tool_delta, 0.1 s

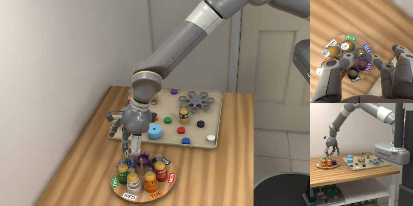R -155 765 843, -34 94 -7, -31 -4 95, 16, tips 0 -21 175, 30 95 176, 0 18 178, -30 95 176. Camera 864, -5 57 82, 100 8 0

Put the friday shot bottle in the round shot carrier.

R500500500500500500502t500498500i500500500m500502500r500500500
